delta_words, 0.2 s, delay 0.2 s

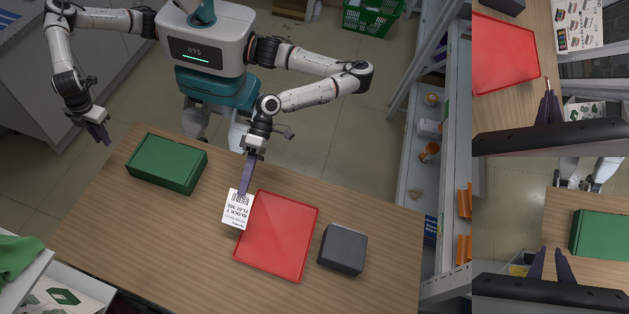R -457 857 627, 0 100 1, 92 0 -38, 24. L 11 830 420, -28 58 -76, -21 -81 -54, 0. Base. Camera 1004, -1 84 54, 100 1 0

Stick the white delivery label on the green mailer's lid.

R right 0 tipaway 0 L left 104 away 47 tipaway 0
